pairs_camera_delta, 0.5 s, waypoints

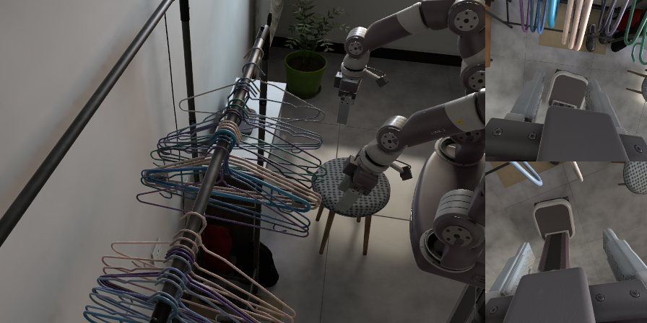R 307 -153 1510, -1 74 67, 36 -62 70, 94. L 243 85 1227, -35 64 69, 24 -65 72, 56. Camera 2186, 1 -74 -67

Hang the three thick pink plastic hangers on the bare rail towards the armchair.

R: position x=+0 y=+0 z=+0 | L: position x=-2 y=-2 z=+1 rotation rx=+0.8 ry=-1.2 rz=+1.0 grip=-20
